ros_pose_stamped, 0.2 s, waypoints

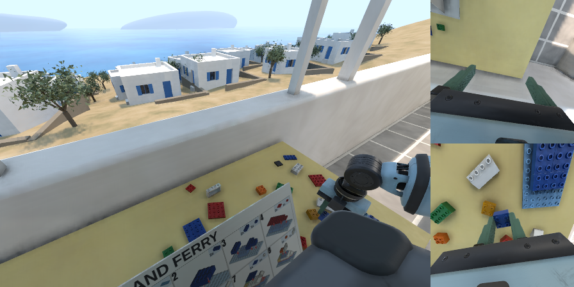R 251 -513 67, 1 1 -100, -99 -12 -1, 30. L 463 368 399, 1 0 -100, 0 100 0, 110. Base. Head -31 37. Camera 198 -45 578, 69 -41 -60, -51 -86 0
right_pose: {position: {x: 0.2511, y: -0.5128, z: 0.0673}, orientation: {x: -0.748, y: 0.664, z: -0.003, w: 0.006}}
right_gripper: {position: 0.0303}
left_pose: {position: {x: 0.4631, y: 0.3675, z: 0.3991}, orientation: {x: 0.000, y: 1.000, z: 0.000, w: 0.005}}
left_gripper: {position: 0.1100}
base: {forward: 0.0000, left: 0.0000, turn_left: 0.000}
head: {pan: -0.541, tilt: 0.642}

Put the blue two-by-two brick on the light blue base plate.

right_pose: {position: {x: 0.1985, y: -0.5267, z: 0.0643}, orientation: {x: -0.746, y: 0.666, z: -0.001, w: 0.003}}
right_gripper: {position: 0.0000}
left_pose: {position: {x: 0.4632, y: 0.3676, z: 0.3989}, orientation: {x: 0.000, y: 1.000, z: 0.001, w: 0.009}}
base: {forward: 0.0003, left: 0.0004, turn_left: 0.000}
